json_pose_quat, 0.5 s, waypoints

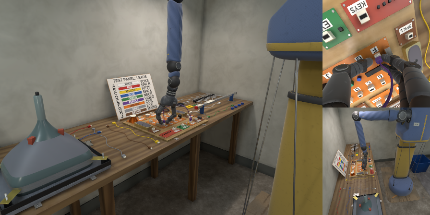R 169 -768 764, 17 -13 -98, 91 -36 21, 21, tips 0 -21 175, 15 22 175, -15 25 178. Base. Camera 960 195 1232, -59 -75 -29, -78 62 0
{"arm": {"position": [0.169, -0.768, 0.764], "rotation": [0.102, 0.825, 0.555, 0.033], "gripper": 0.021, "thumb": [0.000, -0.021, 0.175], "index": [0.015, 0.022, 0.175], "middle": [-0.015, 0.025, 0.178]}, "base": [0.000, 0.000, 0.000]}

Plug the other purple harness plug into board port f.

{"arm": {"position": [0.166, -0.764, 0.821], "rotation": [0.107, 0.825, 0.554, 0.039], "gripper": 0.041, "thumb": [0.000, -0.026, 0.177], "index": [0.015, 0.051, 0.179], "middle": [-0.015, 0.023, 0.178]}}
